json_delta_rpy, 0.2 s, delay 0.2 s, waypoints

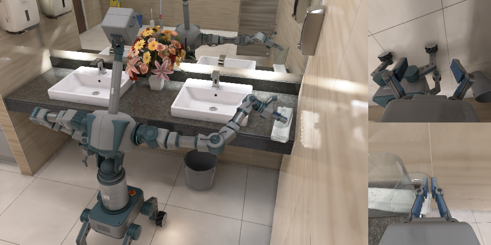R 434 -888 952, 9 -91 -41, -100 -7 -5, 8. L 233 333 442, 0 0 -100, 97 -23 0, 96. Base. Camera -1026 -830 1842, 78 28 -56, 34 -94 0

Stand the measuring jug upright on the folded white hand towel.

{"right": {"position": {"x": 70.9, "y": -19.0, "z": -16.0}, "rotation": {"roll": -0.4, "pitch": -0.4, "yaw": 0.6}, "grip": 0.00}, "left": {"position": {"x": -0.3, "y": 0.8, "z": -0.4}, "rotation": {"roll": 0.1, "pitch": 0.2, "yaw": 0.2}}, "base": {"forward": 0.8, "left": -0.2, "turn_left": 0.0}}
